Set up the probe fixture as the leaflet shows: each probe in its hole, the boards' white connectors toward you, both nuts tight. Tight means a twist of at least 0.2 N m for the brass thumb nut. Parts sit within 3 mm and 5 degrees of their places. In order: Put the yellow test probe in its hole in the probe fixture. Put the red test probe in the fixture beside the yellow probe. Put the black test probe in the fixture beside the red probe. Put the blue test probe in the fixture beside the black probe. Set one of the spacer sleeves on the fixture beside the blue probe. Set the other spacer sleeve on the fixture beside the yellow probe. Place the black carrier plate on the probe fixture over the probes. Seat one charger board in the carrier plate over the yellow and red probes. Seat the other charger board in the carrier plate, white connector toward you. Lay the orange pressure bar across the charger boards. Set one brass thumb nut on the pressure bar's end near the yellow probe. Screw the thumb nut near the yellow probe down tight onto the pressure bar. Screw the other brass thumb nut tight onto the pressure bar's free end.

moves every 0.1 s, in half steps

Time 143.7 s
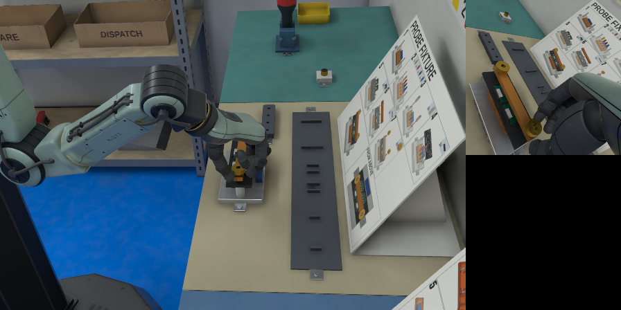C539 R492668446500600500589500546023t519536649i532581651m508575649r487549579e393651448

R521502501i498491498m500499500
R510500522i499493498m500502501
R493500538498498499500i500498500
R480498544i501501500
R471500539t505503500i500502501
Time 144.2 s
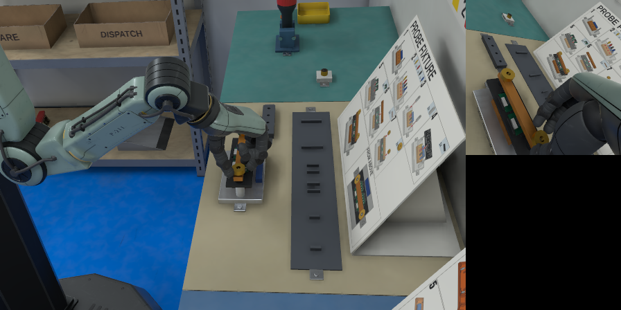C539 R491668453500600499588500547025t516531650i531574650m508575650r487549579e393651449

R472500523t506507499i500502500
R479502496502498501500
R489500472t500501500
R504500455
R519502451t499499500m500492497
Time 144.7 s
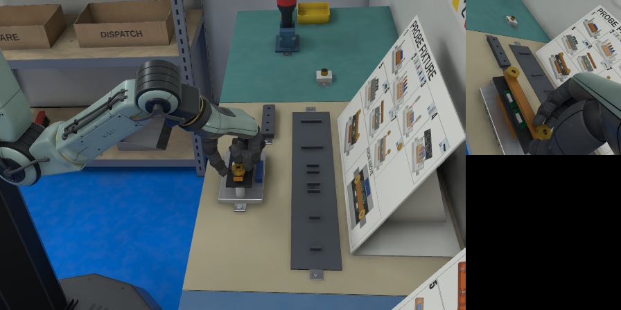C539 R488668450500600500588500548026t520537649i531579651m508583652r487549579e390652449

R527502460m500489496
R529502476500500500500i499493499m500492497
R522502499i498491498m500499500
R508500521i499493499m500502501
R492498540498498499500i500499500
